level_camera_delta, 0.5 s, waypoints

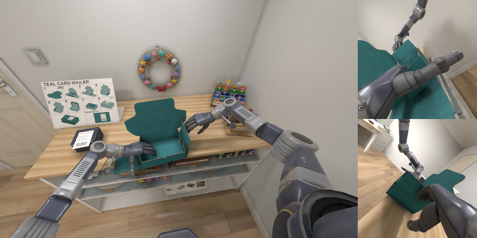R 83 517 467, -44 90 -1, -86 -42 -29, 65, tips 15 7 125, 21 87 126, 4 87 125, -12 91 122, -28 93 108. L -174 616 368, 44 88 16, -86 47 -20, 61, tips 123 -19 41, 22 -95 125, 10 -95 126, -13 -91 122, -31 -87 110. Base. Camera 1429, 0 67 74, 100 0 0

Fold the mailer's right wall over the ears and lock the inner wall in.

R456493497518501504435t503546489i499472496m500482498r500488500l500487501 L501511500497500502496t500500500i499500500m501508501r501500500l500499500 B500500500
